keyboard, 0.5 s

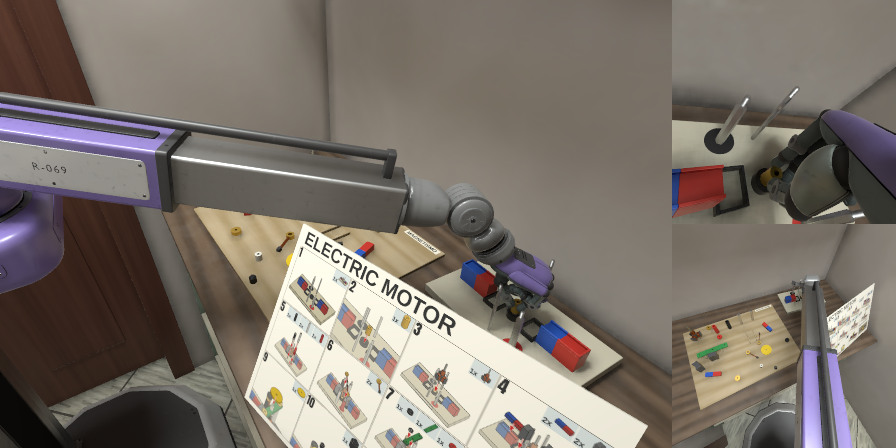R 307 522 500, 5 100 3, 97 -4 -22, 5, tips 15 37 121, 23 61 123, 6 53 122, -8 29 64, -17 31 56. Base. Camera 584, -2 57 82, 100 3 0

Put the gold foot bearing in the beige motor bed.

> f6 x5
